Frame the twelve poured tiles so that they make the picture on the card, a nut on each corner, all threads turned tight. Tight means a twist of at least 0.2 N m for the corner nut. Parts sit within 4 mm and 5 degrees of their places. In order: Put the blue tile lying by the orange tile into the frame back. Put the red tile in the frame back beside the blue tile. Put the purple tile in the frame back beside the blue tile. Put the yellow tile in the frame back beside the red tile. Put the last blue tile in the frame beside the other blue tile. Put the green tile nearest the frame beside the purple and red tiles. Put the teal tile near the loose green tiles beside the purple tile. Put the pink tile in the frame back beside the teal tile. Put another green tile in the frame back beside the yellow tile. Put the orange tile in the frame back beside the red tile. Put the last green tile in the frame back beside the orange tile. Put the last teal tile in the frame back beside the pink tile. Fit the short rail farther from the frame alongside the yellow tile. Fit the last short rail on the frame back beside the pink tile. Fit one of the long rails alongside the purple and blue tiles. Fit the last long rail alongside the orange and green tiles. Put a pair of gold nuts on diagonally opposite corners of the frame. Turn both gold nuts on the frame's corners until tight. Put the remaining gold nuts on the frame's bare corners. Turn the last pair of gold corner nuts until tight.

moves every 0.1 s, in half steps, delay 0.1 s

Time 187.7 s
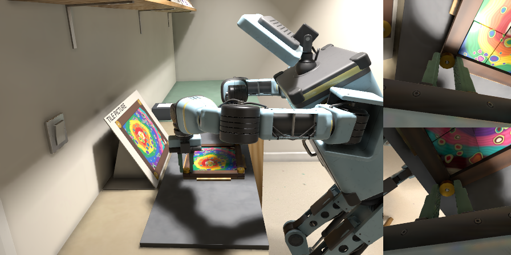C519 R544625559499600502409499541024e550582635 L491626502499600500600501496024e529560435

R500500503501612501500e500496500 L500500500500610500500e499504499
R500500503501612501500 L500500500500612500500
R500500503500612500500 L500500500500612500500
R500500503500612500500 L500500500500610500500
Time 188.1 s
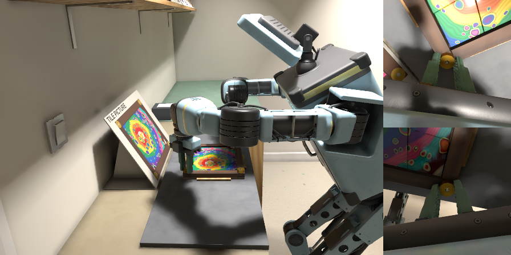C519 R543625559499600502480498598024e551583635 L491626502499600500556501417024e529563435

R500500503500612500500e500498497 L500500500500610500500e501502501
R501500501500612500500 L500500500500610500500
R501500501500612500500 L500500500500612500500
R501500501500606500500 L500500500500606500500
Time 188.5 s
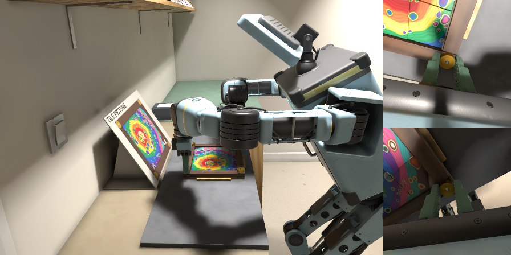C519 R544625559499600502559499580024e551583635 L491626502499600500476500403024e529564434

R501500501500594500500 L499500499500596500500
R500500500500568500500e500496500 L499500499500568500500
R500500500500532500500 L499500499500532500500
hold
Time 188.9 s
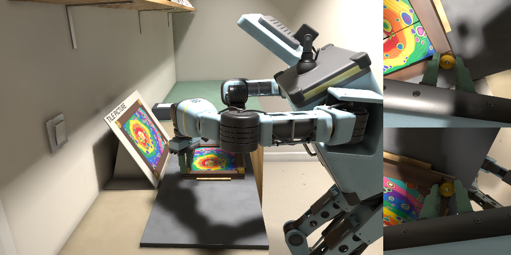C519 R544625559499600502590500543024e551584635 L491626502499600500433500426024e529565434

hold
R500500500500500500511 L500500500500498500511
hold
hold
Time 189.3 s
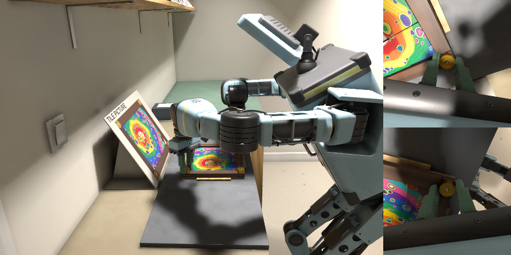C519 R544625559499600502591500542035e551583635 L491626502499600500432500426035e529565434

L500500500500500500500
R500500500500494500500 L500500500500496500500
R500500500500470500500 L500500500500470500500e499492504
R500500500500440500500 L500500500500440500500
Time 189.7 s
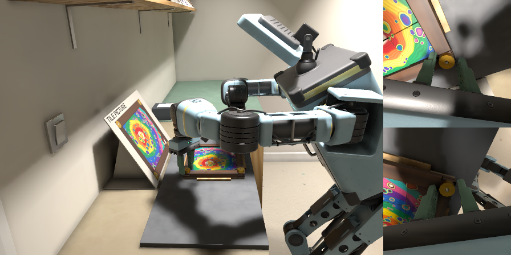C519 R544626559499600502586500550035e551583635 L491626502499600500439500420035e529565434

R500500500500414500500 L500498500500414500500
R500500500500398500500 L500500500500398500500
R500500500500392500500 L500500500500392500500e500490503
R500500500500390500500 L500500500500390500500
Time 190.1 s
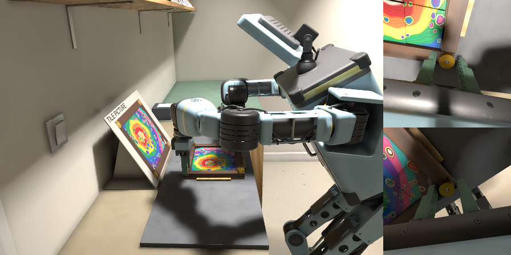C519 R544625559499600502541499591035e551583635 L491626502500600500497500400035e529564434

R500500500500390500500e500492503 L500500500500388500500
R500500500501390499500 L500502500500388500500
R500498500501388499500 L500500500500390500500
R500500500500388500500 L500500500500390500500e501488501
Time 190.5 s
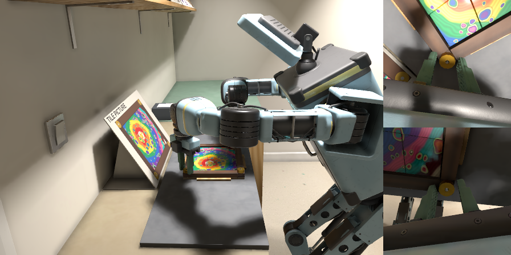C519 R544625559500600502451498587035e550582635 L491626502500600500579500438035e529562435

R500500500500390500500 L500500500500390500500
R501500501500390500500 L500498500500390500500
R500500500500390500500 L500500500500390500500
R500500500500390500500e500496503 L500500500500388500500
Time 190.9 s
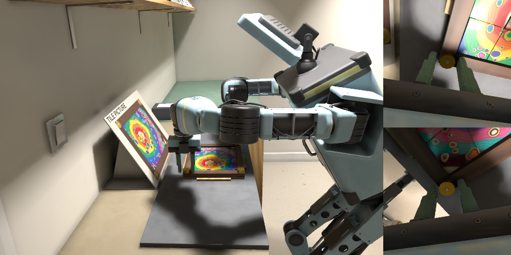C519 R544625560499600502403499523035e551582635 L491626502500600500599500516035e529561435

R500500500500388500500 L500500500500388500500e500486506
R500500500500388500500 L500500500499390501500
R500500500500390500500 L500498500499390501500
R500500500500390500500 L501500501500390500500
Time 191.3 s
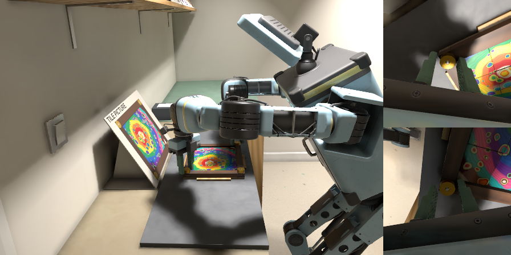C519 R544625560499600502413500451035e551582635 L491626502499600500562500578035e530558436

R500500500500390500500e500492500 L500500500500390500500
R500500500500390500500 L500500500500390500500
R500500500500390500500 L500500500500390500500e502486504
R500500500500392500500 L500500500500392500500
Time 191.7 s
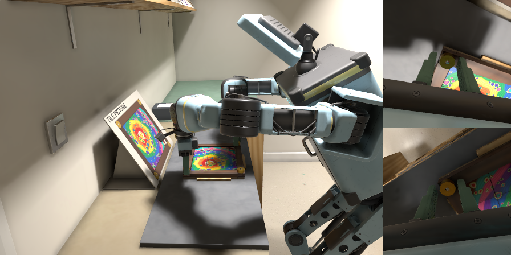C519 R544625560499600502487501401035e551581636 L491626502500600500474500597035e530556436

R500500500500404500500 L500498500500404500500
R500500500500424500500 L500500500500424500500
R500500500500458500500 L499500501500458500500
R500500500500486500500 L500500500500486500500
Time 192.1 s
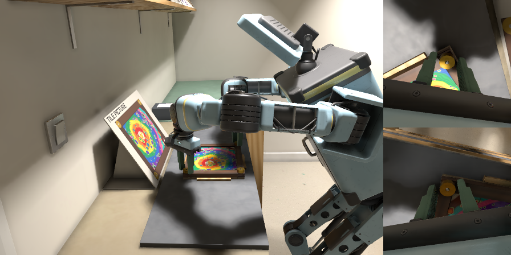C519 R544625560499600502540502408035e551581636 L491626502500600500428500570035e530555436

L500500500
R500500500500500500477 L500500500500500500477
hold
hold
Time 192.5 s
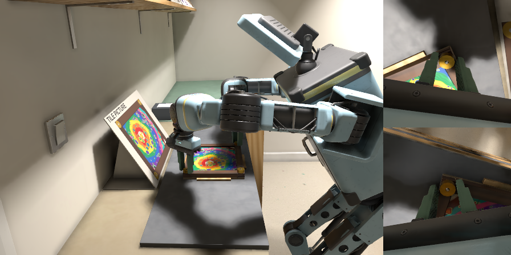C519 R544625559499600501542502409024e551581636 L491626502500600500426500568025e530555437

hold
R499500501500506500500 L500500500500506500500
R499500501500526500500 L500500500500526500500
R499500501500552500500e500494500 L500500500500552500500e500500500
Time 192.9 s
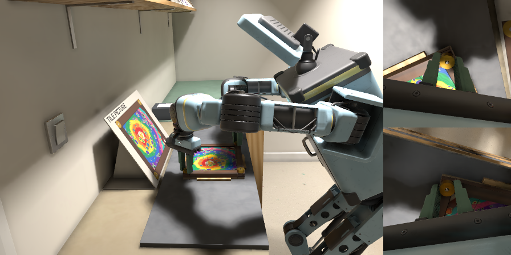C519 R544625559499600501535502406024e551582636 L491626502500600500432500574024e530555437

R499500501500580500500 L500500500500580500500
R499500501500602500500 L500500500500600500500
R499500501501610501500 L500500500500608500500
R499500501501612501500 L500500500500610500500e500506497
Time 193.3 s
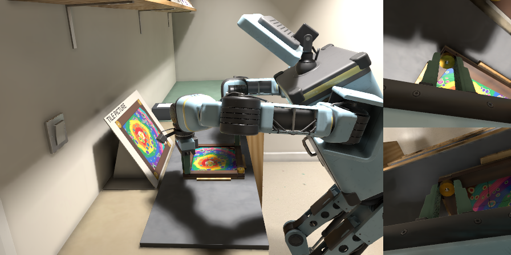C519 R544625559499600501477501403024e551581636 L491626502500600500485500599024e530556436

R499500501500612500500 L500500500500612500500
R499500501500612500500e500496500 L500500500500612500500
R499500501501612501500 L500500500500610500500
R499500501501612501500 L500500500500610500500
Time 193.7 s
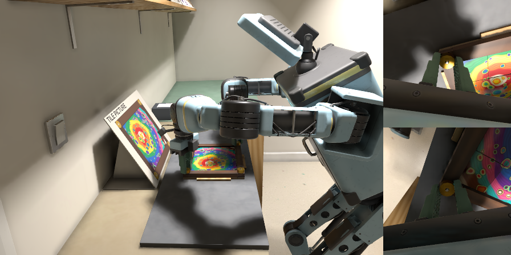C519 R544625559499600502412500452024e551582635 L491626502499600500563500577024e530558436

R500500503500612500500 L500500500500610500500
R500500503500612500500 L500500500500612500500e500504497
R500500503500612500500e500498497 L499500499500612500500
R500500503500610500500 L499500499500610500500
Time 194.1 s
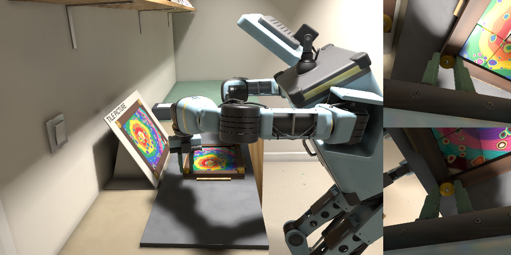C519 R544626559499600502410498543024e550582635 L491626502499600500600501494024e529560435

R500500503500610500500 L499500499500610500500
R500500503501612499500 L499500499500610500500
R500500503501612499500e500498500 L499500499500610500500
R500500503500610500500 L499500499499610499500
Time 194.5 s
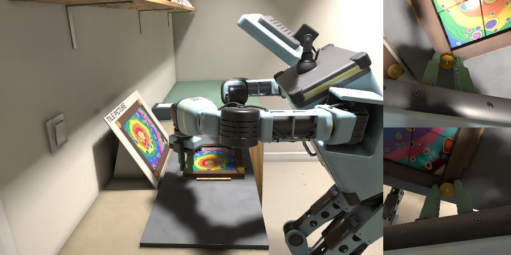C519 R544626559499600502471498596024e551583635 L491626502499600500563501423024e529563434

R500500503501610501500 L499500499499612499500e500502500
R501500501500612500500 L499500499500612500500
R501500501500612500500e500498500 L499500499500610500500
R501500501500608500500 L499500499500606500500
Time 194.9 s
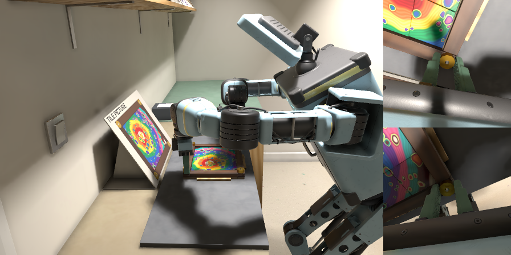C519 R544626559499600502542499591024e551584635 L491626502500600500495500400024e529564434

R501500501500590500500 L499500499500590500500
R499500501500568500500 L499500499500570500500
R500500500501540499500 L500500500499540501500
L500500500499514501500
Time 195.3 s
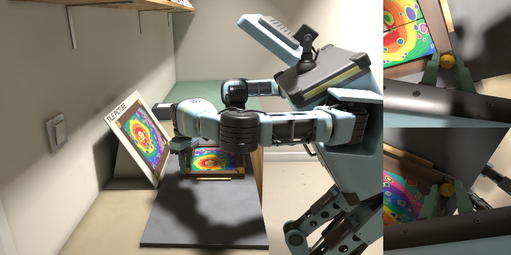C519 R543626560499600502586500550025e551584635 L491626502499600500439500421025e529565434

L501502499500504500500
R500500500
hold
R500500500500500500510 L500500500499500499510
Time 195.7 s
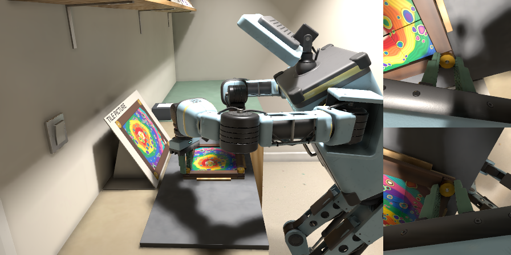C519 R543626560500600502587499549024e550584635 L491626502499600500438500421025e529565434

Le500494503
L500500500
hold
hold
